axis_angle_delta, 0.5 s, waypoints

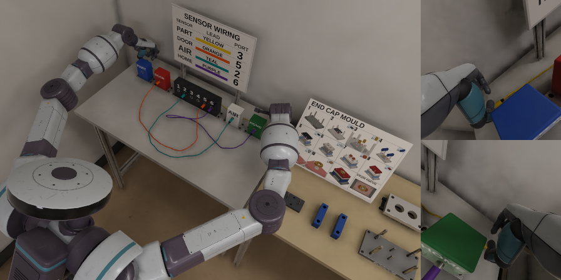R 1038 -272 37, 1 -4 -100, 99 12 1, 8, tips 24 38 133, 26 79 136, 9 54 93. L 1020 525 35, 0 -1 -100, -99 14 0, 8, tips 24 -38 133, 26 -79 135, 9 -54 93. Base. Camera 52 -507 1183, 51 31 -80, 58 -82 5

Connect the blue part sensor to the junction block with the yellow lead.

right position: -0.9 0.7 -4.0; rotation: 0.83 -0.56 -0.03 2.5; gripper: 0.9; thumb: 0.0 0.0 0.0; index: 0.0 0.0 0.0; middle: 0.0 0.0 0.0
left position: -0.3 -0.5 -3.9; rotation: -0.70 -0.50 -0.51 3.8; gripper: 0.9; thumb: 0.0 0.0 0.0; index: 0.0 0.1 0.0; middle: 0.0 0.0 0.0
base: 0.0 0.0 0.0
